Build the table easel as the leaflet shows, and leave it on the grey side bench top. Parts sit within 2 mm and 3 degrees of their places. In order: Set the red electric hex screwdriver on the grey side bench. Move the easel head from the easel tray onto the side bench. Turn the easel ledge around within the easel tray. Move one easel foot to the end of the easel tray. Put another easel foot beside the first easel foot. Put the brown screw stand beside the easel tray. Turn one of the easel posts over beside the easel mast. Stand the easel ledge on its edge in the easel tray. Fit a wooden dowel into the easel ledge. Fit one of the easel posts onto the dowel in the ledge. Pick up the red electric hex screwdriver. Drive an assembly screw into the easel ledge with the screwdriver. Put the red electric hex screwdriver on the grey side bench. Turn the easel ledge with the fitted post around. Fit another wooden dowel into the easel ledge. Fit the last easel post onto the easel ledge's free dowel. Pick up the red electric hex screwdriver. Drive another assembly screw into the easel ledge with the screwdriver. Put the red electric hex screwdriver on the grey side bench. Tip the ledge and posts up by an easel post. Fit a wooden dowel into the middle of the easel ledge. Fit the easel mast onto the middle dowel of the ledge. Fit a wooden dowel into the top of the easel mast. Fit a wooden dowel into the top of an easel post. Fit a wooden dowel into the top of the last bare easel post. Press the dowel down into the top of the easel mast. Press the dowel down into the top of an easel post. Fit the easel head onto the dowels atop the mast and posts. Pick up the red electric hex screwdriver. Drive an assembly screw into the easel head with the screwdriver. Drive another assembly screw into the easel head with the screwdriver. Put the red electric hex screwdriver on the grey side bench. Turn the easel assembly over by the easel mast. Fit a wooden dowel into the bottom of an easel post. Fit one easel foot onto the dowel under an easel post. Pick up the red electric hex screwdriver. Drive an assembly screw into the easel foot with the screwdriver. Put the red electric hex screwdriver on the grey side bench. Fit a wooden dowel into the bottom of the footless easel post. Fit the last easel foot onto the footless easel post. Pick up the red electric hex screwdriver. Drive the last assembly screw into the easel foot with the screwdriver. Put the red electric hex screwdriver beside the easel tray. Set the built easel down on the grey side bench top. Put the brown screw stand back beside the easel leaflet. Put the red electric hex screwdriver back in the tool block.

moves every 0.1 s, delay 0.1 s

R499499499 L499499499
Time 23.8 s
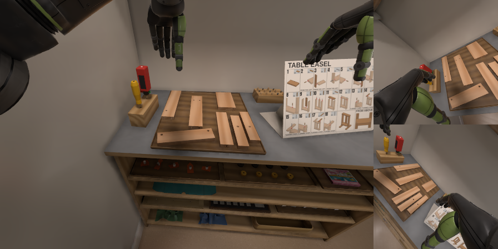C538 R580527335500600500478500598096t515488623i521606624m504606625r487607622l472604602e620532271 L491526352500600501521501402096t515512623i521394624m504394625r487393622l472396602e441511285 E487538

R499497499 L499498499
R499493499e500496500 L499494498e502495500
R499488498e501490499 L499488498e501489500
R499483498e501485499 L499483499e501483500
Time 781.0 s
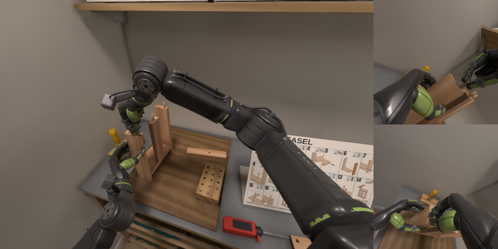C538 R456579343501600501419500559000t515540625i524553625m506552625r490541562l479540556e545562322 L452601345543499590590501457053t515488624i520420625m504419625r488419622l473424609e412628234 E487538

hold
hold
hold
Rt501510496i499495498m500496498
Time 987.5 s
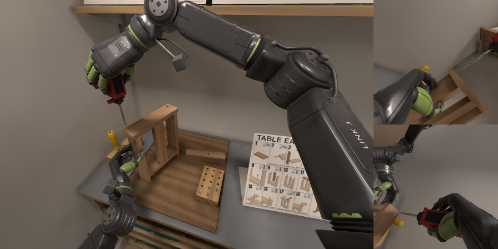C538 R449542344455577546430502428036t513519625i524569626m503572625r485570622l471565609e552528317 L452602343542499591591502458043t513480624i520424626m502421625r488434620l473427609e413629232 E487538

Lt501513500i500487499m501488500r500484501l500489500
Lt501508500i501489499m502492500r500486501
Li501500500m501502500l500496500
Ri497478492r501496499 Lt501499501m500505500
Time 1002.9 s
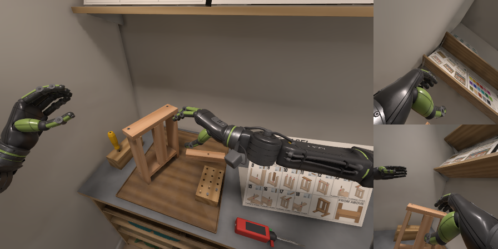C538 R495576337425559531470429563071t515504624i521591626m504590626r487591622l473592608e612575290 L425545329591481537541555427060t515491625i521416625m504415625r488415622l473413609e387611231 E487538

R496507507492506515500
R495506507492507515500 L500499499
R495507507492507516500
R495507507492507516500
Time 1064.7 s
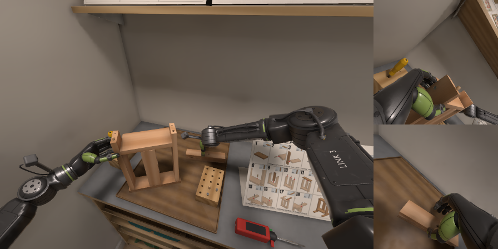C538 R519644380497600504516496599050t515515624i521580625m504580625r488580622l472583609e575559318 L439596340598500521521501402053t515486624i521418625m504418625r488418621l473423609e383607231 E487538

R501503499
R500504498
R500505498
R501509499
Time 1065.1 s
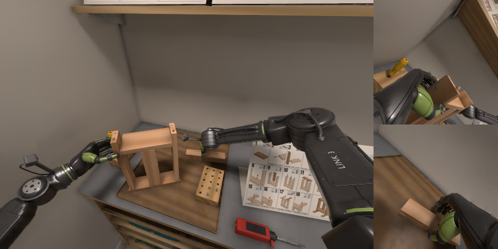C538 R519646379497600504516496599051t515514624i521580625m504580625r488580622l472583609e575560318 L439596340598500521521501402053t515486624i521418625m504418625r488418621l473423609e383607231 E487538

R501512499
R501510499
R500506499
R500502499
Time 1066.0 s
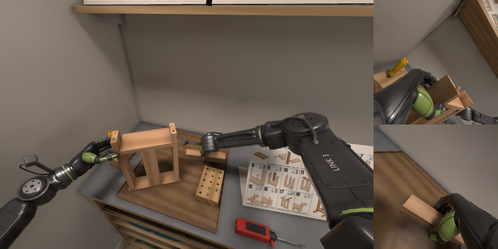C538 R519651379497600504516496599043t515517624i521576625m504576625r488577622l472579609e574563318 L439596340598500521521501402053t515486624i521418625m504418625r488418621l473423609e383607231 E487538

Rt500504500i500495500m500495500r500494500l500496500
Rt500504500i500495500m500495500r500494500l500496500
Rt500499500i500495500m500495500r500494500l500495500
Rt501507499m500499499r500498499l500493500
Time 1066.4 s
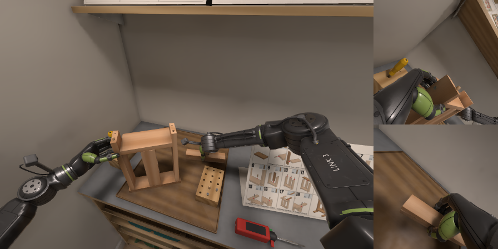C538 R519651379497600504516496599037t515519624i521571626m504571626r488571622l472574609e574563318 L439596340598500521521501402053t515486624i521418625m504418625r488418621l473423609e383607231 E487538

Rt502524494i500490497m500496498r500497499
Rt504539486i499483494m500492497r500495499
Rt504541484i499479493m500490497r500495499
Rt503540484i499477493m500488496r500494498l501498500
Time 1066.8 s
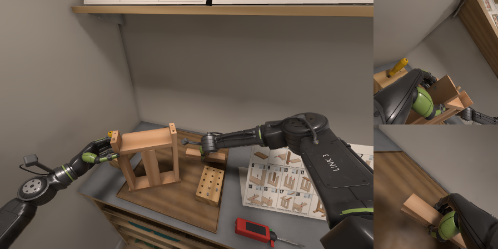C538 R520651379497600504516496599034t517523624i520572625m504571625r487570622l472569609e574563318 L439596340598500521521501402053t515486624i521418625m504418625r488418621l473423609e383607231 E487538

Ri500476493r501494498
Rt502539484
Rl500498500
hold
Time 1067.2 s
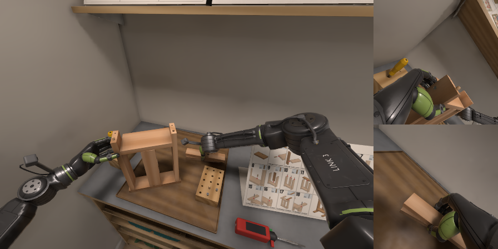C538 R519651379497600504516496599033t517522624i521571625m503571625r488570622l472568610e574563318 L439596340598500521521501402053t515486624i521418625m504418625r488418621l473423609e383607231 E487538

hold
hold
R500499499t501540484r500495499l500499500
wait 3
R502489499t500540484
R503480499e505485499
R504474499500499500500
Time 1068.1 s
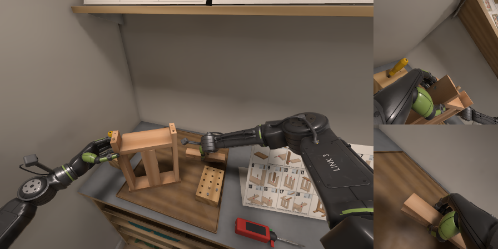C538 R520648379497600504516496599033t516522624i521571625m503571625r487570622l472568610e575561318 L439596340598500521521501402053t515486624i521418625m504418625r488418621l473423609e384607231 E487538

R506471499500497500500
R509466498500495500500 Lt504448479r500508499
R512459498500494500500
R513453497500492500500e522471488
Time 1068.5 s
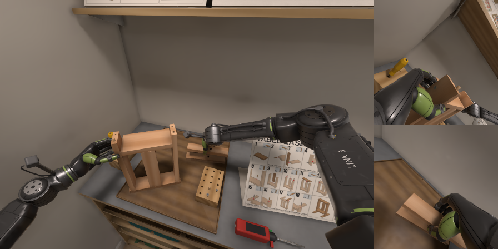C538 R523636378497600504510496599033t516522624i521571625m503571625r487570622l472568610e583553315 L439597340598500521521501402053t515486624i521418625m504418625r488418621l473423609e384608231 E487538

R512449495500490500500
R509446491499487500500t499540484m501488497
R505446488499485500500
R502448484500483500500e521479481
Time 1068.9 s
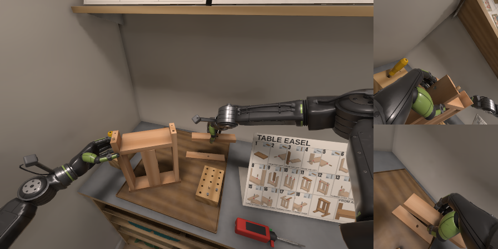C538 R527613376496600503493496600033t515522624i521571625m504571625r487570622l472568610e594541308 L439596340598500521521501402053t515486624i521418625m504418625r487418621l473423609e383607231 E487538

R500450481500482500500e519481481
R499450481500482500500e516484483
R497452482500482500500e513488485
R493457482500482500500e507490490
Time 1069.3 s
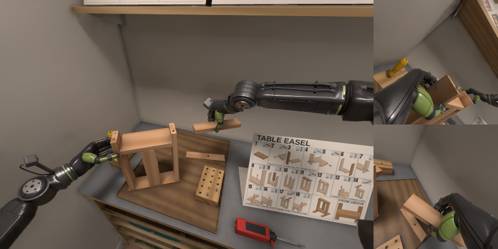C538 R527591368495600503467496594033t514522624i521571625m504571626r487571622l472568610e601534300 L439596340598500521521501402053t515486624i521418625m504418625r487418621l473423609e384607232 E487538

R487462482499482500500
R480468484499481500500
R474474485500481500500
R469479485500482500500
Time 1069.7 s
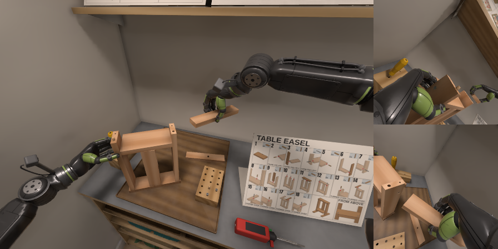C538 R520576361495600501442496581033t514522624i521571625m504571626r487571622l472568610e600531299 L439596340598500521521502402053t515486624i521418625m504418625r487418621l473423609e383607232 E487538

R466482484500482500500
R464483485500482500500e478491512
R463484485500482500500e475491513
R463484485500482500500e474495514
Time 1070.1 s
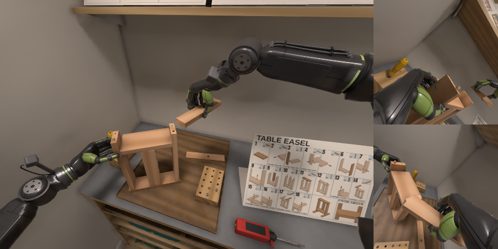C538 R504568354495600499422497562033t514522624i521571625m504571626r487571622l472568610e591527304 L439596340598500521521501402053t515486624i521418625m504418625r487418621l473423609e384607232 E487538

R463486486500482500500e473497514
R461489486500481500500e470499515
R459491486501482500500t502540484m501488496r501493498l499499500e467500515
R456496486500482500500e463502515
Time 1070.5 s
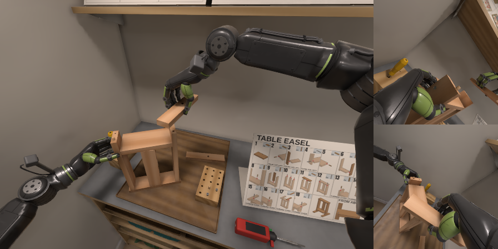C538 R487563348496600498407497537033t514522624i521571625m504571626r487571622l472568610e578526311 L439596340598500521521501402053t515486624i521418625m504418625r487418621l473423609e384607232 E487538

R454499486500482501500e458504515
R452503486500482501500e454507514
R451506487500482500500e452510511
R450507487501482500500e447511509
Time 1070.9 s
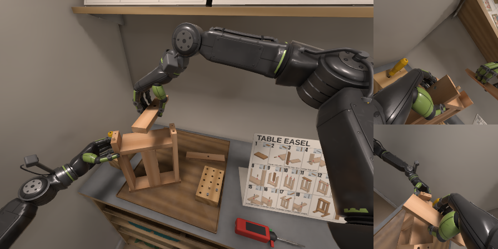C538 R466564342497600497401497510034t514522624i521571625m505571626r488571622l472567610e559529317 L439596340598500521521502402053t515486624i521418625m504418625r487418621l473423609e384607231 E487538

R451507487501483500500e447512504
R458507488500485501500e451512501
R466508490500488501500
R479509494500492500500
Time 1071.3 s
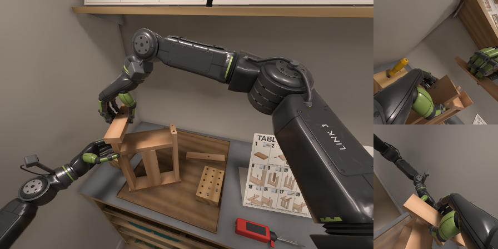C538 R446568337498600496401497485034t514522624i521571625m505571626r488571622l472567610e538534318 L439596340598500521521502402053t515486624i521418625m504418625r487418621l473423609e384607231 E487538

R490512497501496500500l500500499
R497510499
R501506498
R502502498t503540484l500498500
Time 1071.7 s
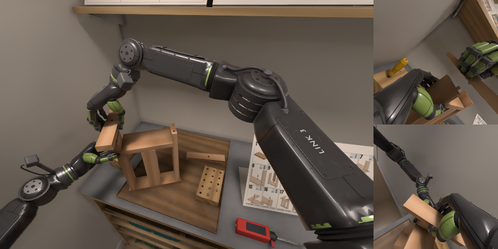C538 R441572337498600497402497480033t514522624i521571625m505571626r488571622l472568609e535537318 L439596340598500521521502402053t515486624i521418625m504418625r487418621l473423609e384607231 E487538

hold
hold
hold
Rl500501500
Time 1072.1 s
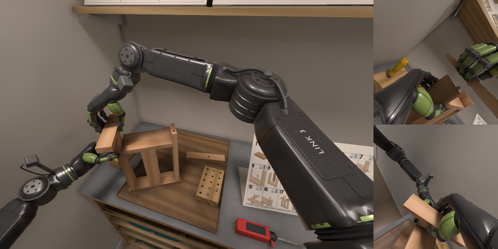C538 R441573336498600497402497480034t515522624i522571625m505571626r488571622l472567609e535537318 L439596340598500521521502402053t515486624i521418625m504418625r487418621l473423609e384607231 E487538

hold
hold
Rl501499500
hold
R502499499
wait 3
R502502499500499500500
R501505498501498501500
R501506498501497501500
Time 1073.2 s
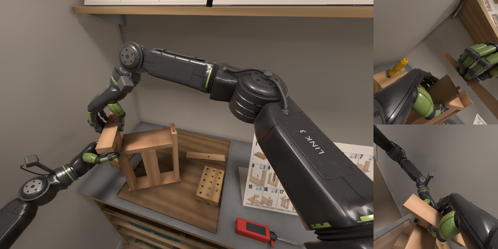C538 R441574336498600497402497479034t515522624i522571625m505571626r488571622l472567609e535538318 L439596340598500521521502402053t515486624i521418625m504418625r487418621l473423609e384607231 E487538

R501506498501497501500
R500505498
R501502499501499500500
R501500499
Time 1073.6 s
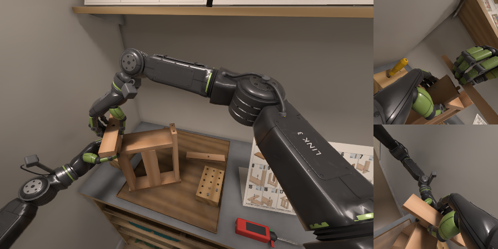C538 R441577336497600498403496476034t515522624i522571625m505571626r488571622l472567609e535539319 L439596340598500521521502402053t515486624i521418625m504418625r487418621l473423609e384607231 E487538

hold
hold
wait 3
R501500498500500501500
R500501498
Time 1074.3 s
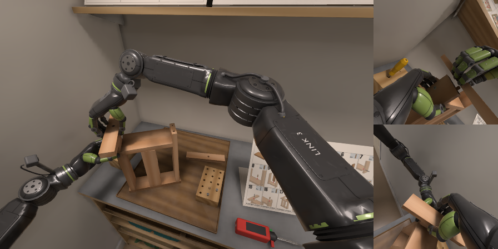C538 R441577336496600499403496475034t515522624i522571625m505571626r488571622l472567609e535540319 L439596340598500521521502402053t515486624i521418625m504418625r487418621l473423609e384607231 E487538

R501502499
R501502500t503540484m500487495l499500500
R502502499
R502502499
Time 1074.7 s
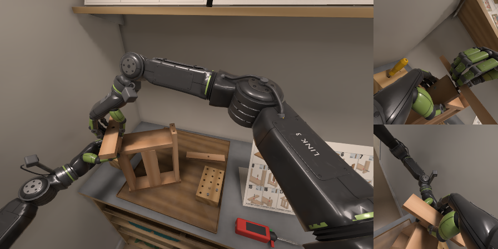C538 R440579336496600499403496475033t515522624i522571625m505571625r488571622l472566609e535541319 L439596340598500521521502402053t515486624i521418625m504418625r487418621l473423609e384607231 E487538

R501502499
R501503499
R501504499
R501505499
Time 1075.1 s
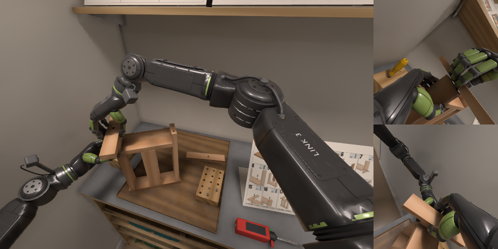C538 R440579336496600499403496475033t515522624i522571625m505571625r488571622l472567609e535541319 L439596340598500521521502402053t515486624i521418625m504418625r487418621l473423609e384607232 E487538

R501506499
hold
R501498499
hold
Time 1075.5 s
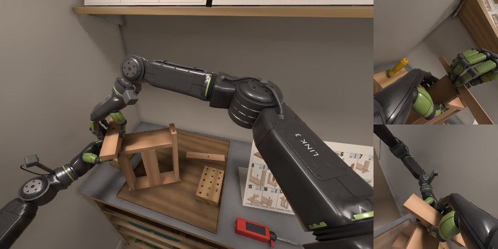C538 R440580336496600499403496475033t515522624i521571625m505571625r488571622l472567609e535541319 L439596340598500521521502402053t515486624i521418625m504418625r487418621l473423609e384607232 E487538

hold
L501499499t503448479r501508500
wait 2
R501499499t505547478i499473490m500485494r501492498
R501501499t505548477
R501502499t505548476i498472490
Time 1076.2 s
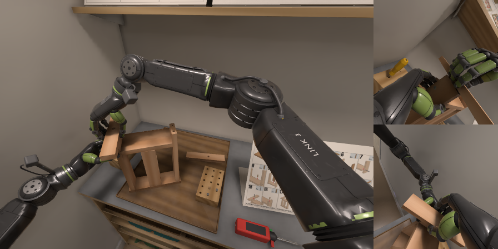C538 R440580336496600499403496475033t515522624i522570625m504571625r488571622l472567609e535541319 L439596340598500521521501402053t515486624i521418625m504418625r488417622l473423609e384607231 E487538

R501503499
R501504499l501500500
R501506499
R501507499
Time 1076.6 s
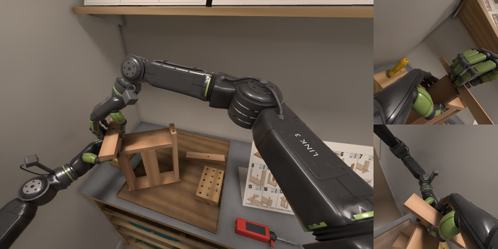C538 R440580336496600499403496475033t515523624i520571625m504571625r488570622l472567609e535542319 L439596340598500521521501402053t515486624i521418625m504418625r488417622l473423609e384607232 E487538

R501508499l500499500
R500509500
R501509500
R501509499
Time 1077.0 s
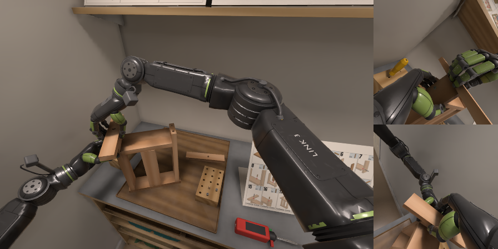C538 R440580336496600499403496475033t515522624i520571625m504570625r488570622l472566609e535542320 L438596340598500521521501402053t515486624i521418625m504418625r488417622l473423609e383607232 E487538

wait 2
R501510500
R501511500500499500500
R501511499500498499500
R501512499500498499500t506548476m501486495r500493498
